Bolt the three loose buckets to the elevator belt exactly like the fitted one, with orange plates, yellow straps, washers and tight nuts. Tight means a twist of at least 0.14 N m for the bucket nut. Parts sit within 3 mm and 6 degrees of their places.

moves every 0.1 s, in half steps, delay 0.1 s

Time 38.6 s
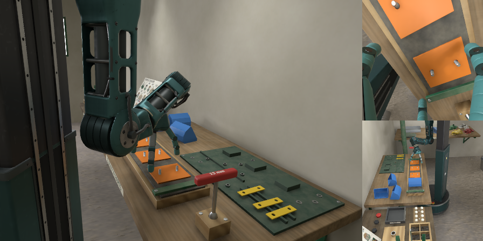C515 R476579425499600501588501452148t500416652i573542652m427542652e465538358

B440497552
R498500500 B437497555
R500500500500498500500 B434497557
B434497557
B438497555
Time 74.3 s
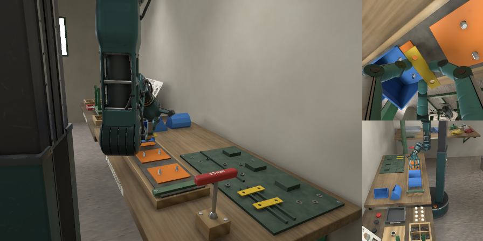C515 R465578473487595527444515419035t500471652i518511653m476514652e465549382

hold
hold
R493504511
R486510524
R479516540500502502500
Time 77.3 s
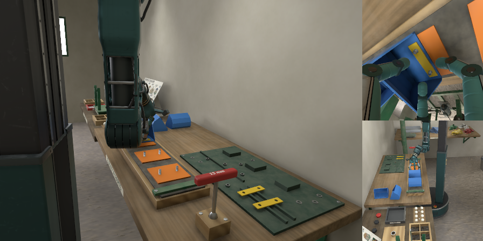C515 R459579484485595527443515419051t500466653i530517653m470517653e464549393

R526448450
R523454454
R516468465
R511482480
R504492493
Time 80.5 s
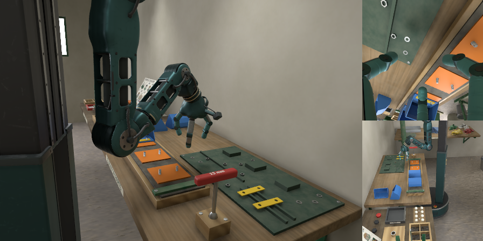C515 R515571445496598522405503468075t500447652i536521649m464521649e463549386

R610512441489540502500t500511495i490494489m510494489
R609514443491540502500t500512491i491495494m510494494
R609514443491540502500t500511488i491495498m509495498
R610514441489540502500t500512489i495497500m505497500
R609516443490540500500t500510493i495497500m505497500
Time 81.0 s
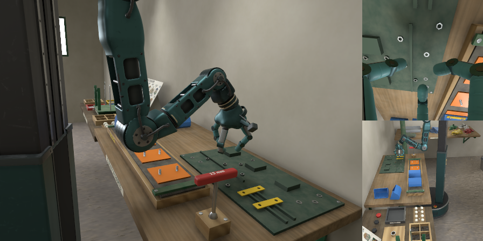C515 R542574430499599516400499501043t500463644i523513637m478513637e474548393

R609518443492540500500t500508497i496498500m504498500
R609518443492540500500t500505499
R611520443489540502500t500505500
R611522445489540502500t500505500
R609528447492538500500t500503499i498499499m502499499
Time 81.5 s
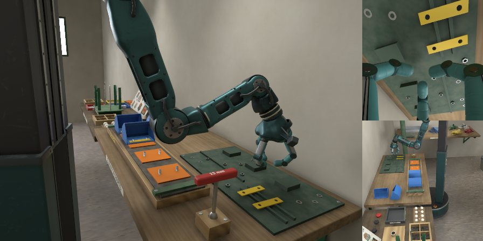C515 R574580412500600507409497541025t500476637i517510637m483510637e500541397

R605532446492538500500t500506496i492495495m508495495
R591534453492534500500t500501499i498499499m502499499
R574536464494526499500t500501501i502501501m498501501
R548534478496516499500
R525528491496508499500
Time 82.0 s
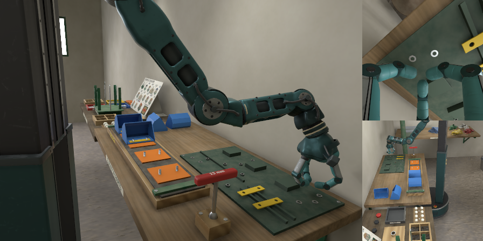C515 R597589399499600501425499566019t500480636i515509635m485508635e521527398

R510518500
hold
hold
hold
R500502500
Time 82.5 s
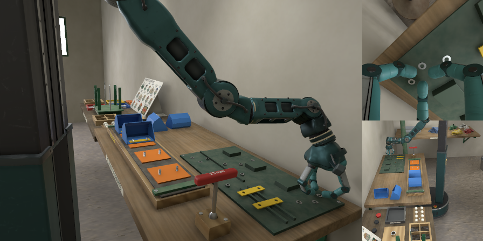C515 R599592398500600500427500568021t500480636i516509636m484509636e522526398

R500508500
R500518500
R502526498
R502530498
R502526500500502498500
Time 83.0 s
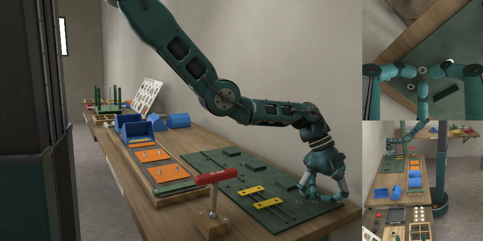C515 R600597398500600500427500568021t500480636i516509636m484509636e523525398

R500516500
hold
hold
hold
R500502500t500505500i496498500m504498500
hold
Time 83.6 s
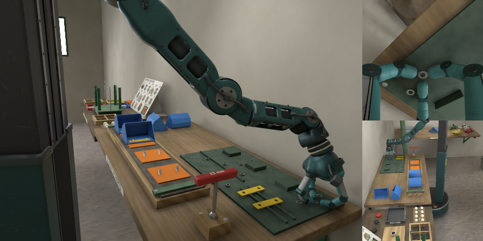C515 R600600398501600500427500568021t500481636i516509636m484509636e524524398

Rt500505500m504498500
Rt500504500i496498500m504498500
Rt500504500i496498500m504498500
Rt500504501m504498501
Rt500500498i498499498m502499498
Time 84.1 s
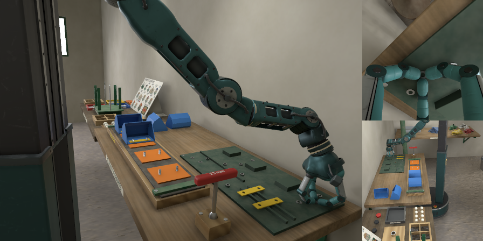C515 R600599398501600500427501568010t500487637i512507637m488507637e524524399

Rt500501498m502499497
hold
Rt500501499
Rm502499499
hold
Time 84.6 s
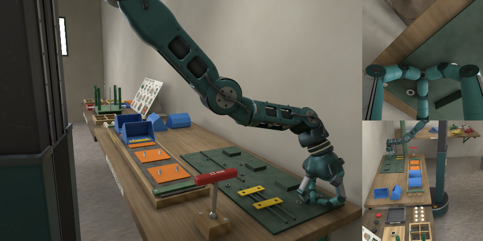C515 R600600398500600500427500568010t500487636i512507636m488507636e524524398

hold
R500494500
R500484500
R497470503
R488458508
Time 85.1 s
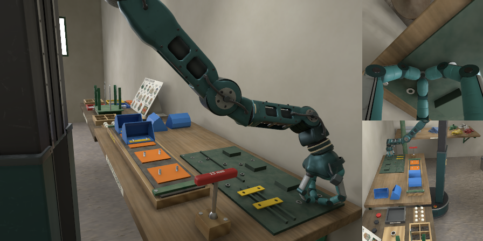C515 R600597398500600500427500569010t500487636i512507636m488507636e523526398

R470452516500504500500
R451452526500508500500
R437460535500510502500
R429470539500510502500
R427482541500512502500
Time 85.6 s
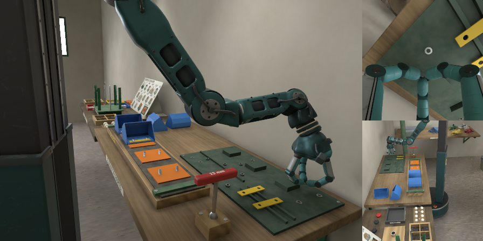C515 R590586404501600500431501572010t500487636i512507636m488507636e513533400

R425490540500512502500
R425498540500512500500
R427504541500510500500
R427512541502510502500
R429522539502512502500
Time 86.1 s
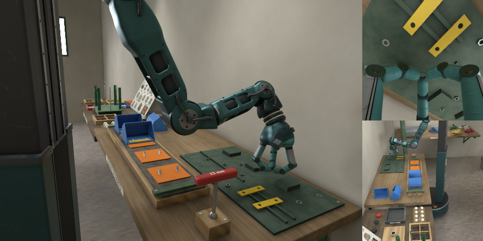C515 R570584415501600500438501579010t500487636i512507636m488507636e499540403

R437534535500510502500
R446544529500508502500
R465546519
R484540509500502500500
R495528503
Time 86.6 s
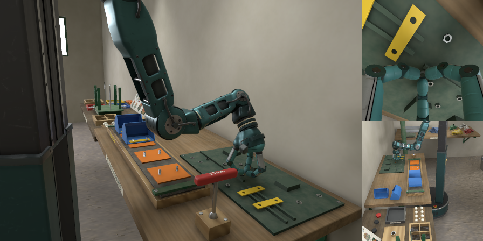C515 R554593423500600500445501584010t500487636i512507636m488507636e489544403

R500516500
R502506500502500500500t500501500i499500500m501500500
R500502500t500499500i501500500m499500500
Rt500498500i501501500m499501500
Rt500497500i502501500m498501500
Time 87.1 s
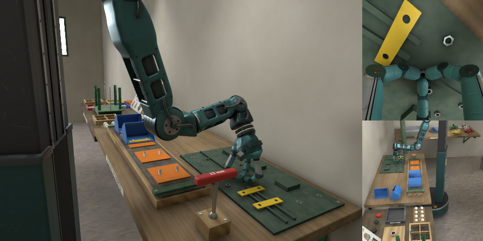C515 R554598424500600500445500584010t500487636i512507636m488507636e489544403

Rt500497500i502501500m497502500
hold
hold
hold
R500502500
Rt500503500i498499500m502499500
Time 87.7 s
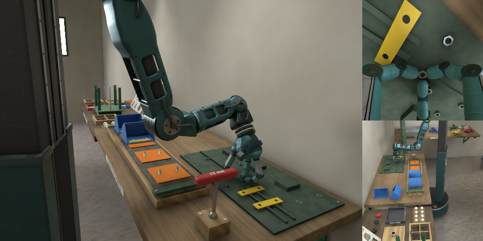C515 R554598424500600500445500584017t500483636i514508636m485509636e489544403

R500502500t500505500i496498500m504498500
hold
Rt500504500i496498500m504498500
Rt500499500i499500500m501500500
Rt500501499i498499498m502499498
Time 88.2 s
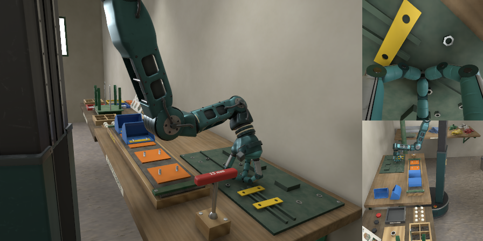C515 R554598424500600500445500584010t500488636i512507637m488507637e489544403

hold
hold
hold
R500492500
R498480502
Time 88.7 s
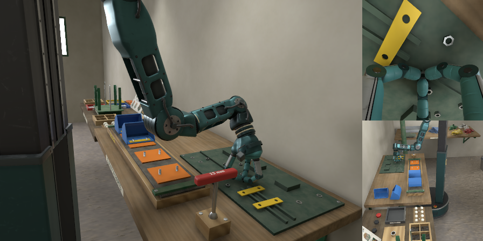C515 R554597424500600500445500584010t500487636i512507636m488507636e489544403

R488464508499492496500
R475452519500482492500
R448448537499468487500
R426448553498454481500
R412456564499442477500
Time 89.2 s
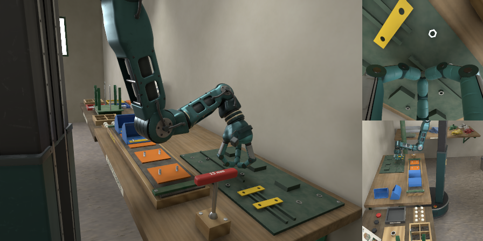C515 R544585431510599500428507569010t500487636i512507636m488507636e479547400

R404464568499438475500
R402470572499436475500
R403476572499436475500
R403482572499436475500
R401486574499436475500
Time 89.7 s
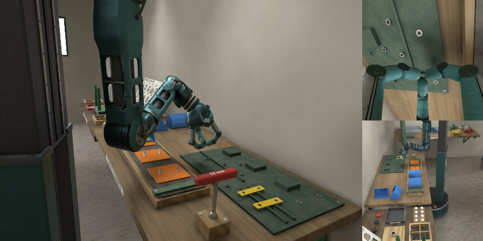C515 R521577449530595509407527524010t500487636i512507636m488507636e466549391

R401488576499436475500
R400492578501436476500
R400498578499436475500
R402502578499436477500
R404506581499438477500
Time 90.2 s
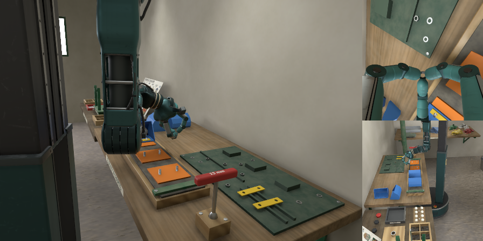C515 R495574470541586529418549469010t500487636i512507636m488507636e465549384

R404512579501442480500
R416522571500452484500
R433528561501464488500
R455524543502478492500
R476520525500490498500
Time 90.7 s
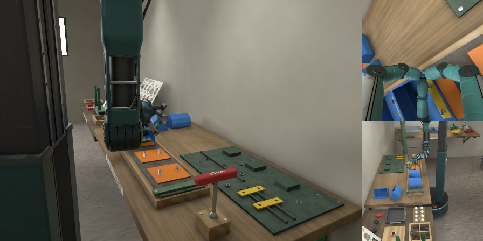C515 R473579489539580546447560440010t500487636i512507636m488507636e464549389

R491512512500496500500
hold
hold
hold
R490504498
R480510497
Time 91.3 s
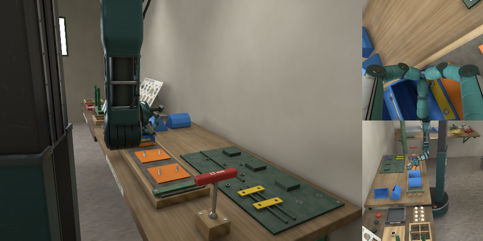C515 R471581491538580547450560438010t500487636i512507636m488507636e463549391

R474516496
R472520498
R478520499
R488518499
R496512499
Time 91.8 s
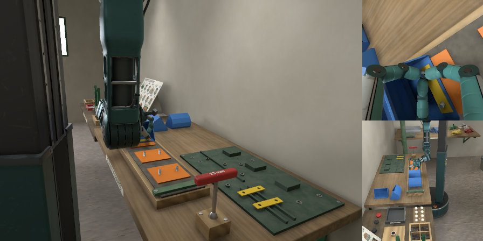C515 R465585491538580547450560438010t500487636i512507636m488507636e462549393

R500504500
hold
hold
R500502500
R500506500
R500506500
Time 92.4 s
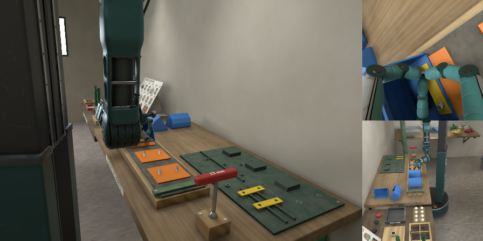C515 R465587491538580547449560438010t500487636i512507636m488507636e462549393

R500504500
R500502502
R502502502
R503500503
hold
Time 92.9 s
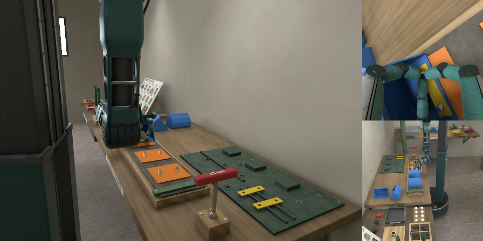C515 R465588491538580547449560438010t500487636i512507636m488507636e462549393

R502498502
R502500502i498500499m502500499
Rt500500499i499500500m501500500
Rt500499500i501500500m499500500
Rt500498500i501501500m499501500
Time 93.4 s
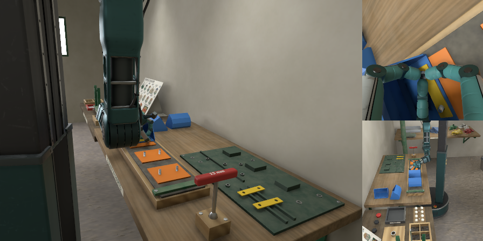C515 R465588491538580547450560438010t500487636i512507636m488507636e462549394

Rt500497500i502501500m498501500
Rm498501500
hold
Rt500498501
Rt500498501
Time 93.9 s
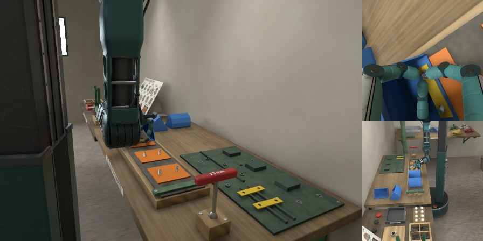C515 R465588491538580547450560438014t500485635i514508636m486508636e462549394

hold
Rt500498501
hold
R502498498
R506490493
R511480486t500495501i503501500m498501500
R522468474
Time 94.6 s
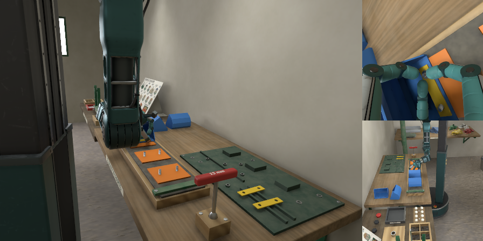C515 R466586490538580547450561438016t500483636i514508636m486508636e462549393

R537458463500502502500t500498500
R561462450497508505500
R584468439496514509500t500501500
R601476435495518511500
R607484436493518511500
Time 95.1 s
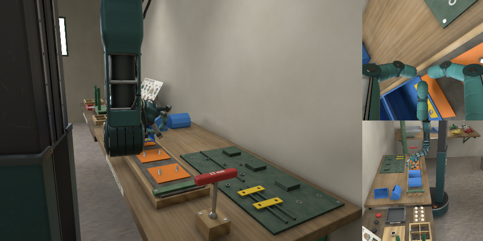C515 R482577477537583542442556441021t500480636i516509636m484509636e467549381

R609490437493520513500
R611492437495522513500
R610494439495522511500
R612496439493520511500
R614498440493520513500
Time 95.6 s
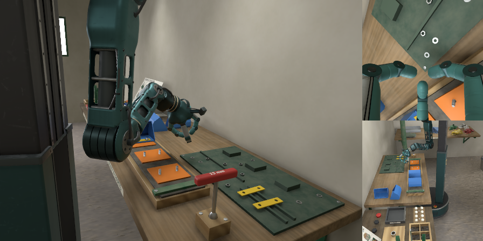C515 R511575460532589531425544450021t500481637i516509636m484509636e461547372

R617500438493522513500
R614504440493522513500
R614506440491522512500
R615506438491522512500
R615506438493522515500
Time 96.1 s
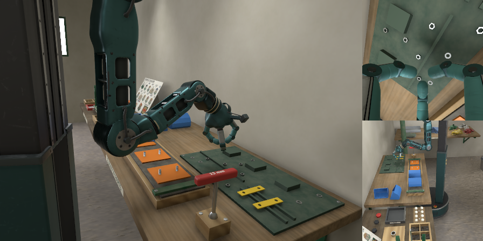C515 R545576441524595519411530466021t500481637i516509636m484509636e465549388

R614510440493522515500
R614510442493524513500
R612512441493524513500
R612516439491522512500
R612518441491522512500
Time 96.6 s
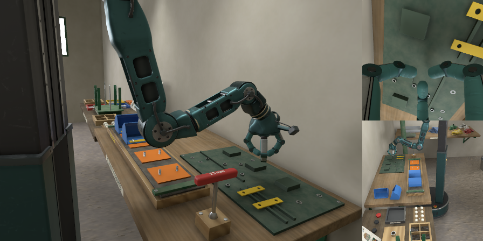C515 R573579426514598510403516482021t500481637i516509636m484509636e485546395

R611522443493522513500
R609526445493520513500
R602532449493520513500
R583536459494516509500
R562536469495512505500
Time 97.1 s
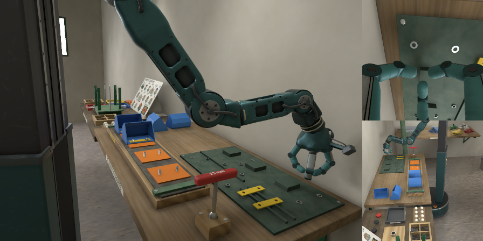C515 R603587409501600502400501501021t500481637i516509636m484509636e519529397

R537532484498508502500
R515524495498504500500
R504514501
hold
hold
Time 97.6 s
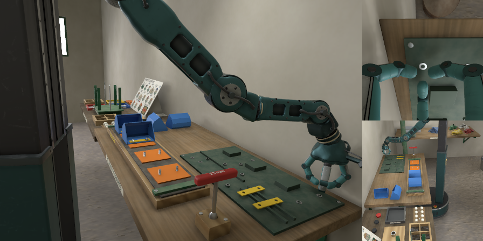C515 R608592407500600500400500505021t500481637i516509636m484509636e526522397

hold
hold
R498510502
R498520502
R498528500
R500532500
